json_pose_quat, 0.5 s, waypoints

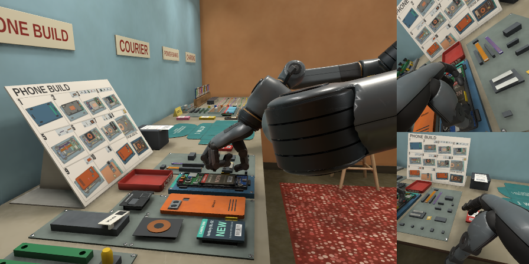R 456 -327 910, 4 52 -85, 100 -8 0, 96, tips 17 -13 122, 29 106 123, 6 107 125, -18 107 121. L 521 -40 829, -1 0 -100, -97 -24 1, 25, tips 17 -17 108, 27 -75 109, 6 -44 75, -13 -40 67. Base. Camera 404 633 1083, 26 -94 -21, -97 -26 -3
{"right": {"position": [0.456, -0.327, 0.910], "rotation": [0.185, -0.706, -0.653, -0.201], "gripper": 0.096, "thumb": [0.017, -0.013, 0.122], "index": [0.029, 0.106, 0.123], "middle": [0.006, 0.107, 0.125], "ring": [-0.018, 0.107, 0.121]}, "left": {"position": [0.521, -0.040, 0.829], "rotation": [0.004, 0.786, -0.618, -0.002], "gripper": 0.025, "thumb": [0.017, -0.017, 0.108], "index": [0.027, -0.075, 0.109], "middle": [0.006, -0.044, 0.075], "ring": [-0.013, -0.040, 0.067]}, "base": [0.000, 0.000, 0.000]}

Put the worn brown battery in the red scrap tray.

{"right": {"position": [0.456, -0.326, 0.910], "index": [0.029, 0.106, 0.124]}, "left": {"position": [0.533, -0.008, 0.844], "rotation": [0.003, 0.781, -0.624, -0.002], "gripper": 0.026, "middle": [0.006, -0.044, 0.074]}}
